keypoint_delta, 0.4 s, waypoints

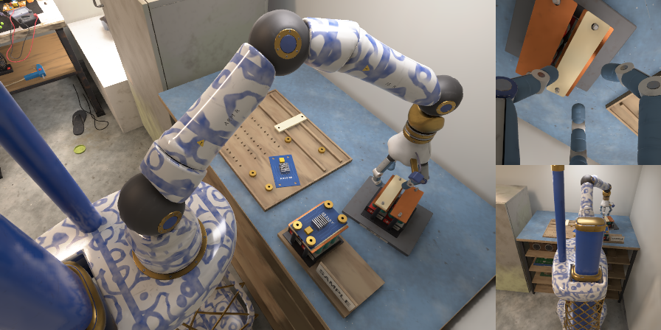R 371 620 447, 4 100 -3, -75 5 66, 55, tips 0 -33 147, 33 18 148, -31 18 147. Base. Camera 1597, 1 79 61, 100 -2 0

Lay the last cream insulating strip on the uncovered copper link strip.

R414489608487502499503499503t500499500i496499499m502499500 B500500500
